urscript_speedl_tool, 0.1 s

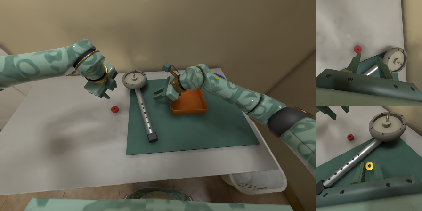R -10 432 359, -70 69 17, 23 -1 97, 22. L -202 378 338, -8 94 32, 42 -26 87, 48. Base. Camera 509, 0 82 57, 100 0 0

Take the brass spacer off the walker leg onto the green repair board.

speedl(in_tool([-0.096, -0.009, 0.082, 0.11, 0.01, -0.09]), a=5) # right
rq_move(232) # right
speedl(in_tool([0.001, 0.061, 0.010, -0.30, 0.09, 0.70]), a=5) # left
rq_move(143) # left
set_base([0.000, 0.000, 0.00])
